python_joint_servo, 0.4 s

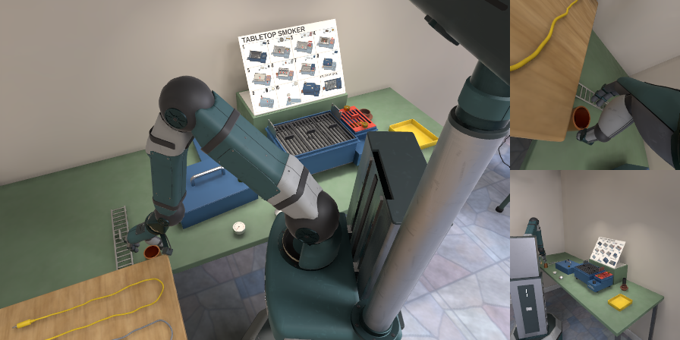R joints 13 40 128 -27 -19, 523 -104 86, 1 -21 -98, 100 4 0, 64, tips 15 7 125, 24 86 126, 7 86 125. Torso joints 650. Base. Camera 133 456 960, 7 -72 -69, -100 -7 -3
arm.servo_j([0.226, 0.690, 2.237, -0.463, -0.340])
arm.gripper.move(0.064)
arm.move_thumb(0.015, 0.007, 0.125)
arm.move_index(0.024, 0.086, 0.126)
arm.move_middle(0.007, 0.086, 0.125)
torso.move(0.650)
base.move(0.000, 0.000, 0.000)

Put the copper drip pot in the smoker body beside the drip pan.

arm.servo_j([0.231, 0.773, 2.210, -0.519, -0.343])
arm.move_middle(0.006, 0.086, 0.125)
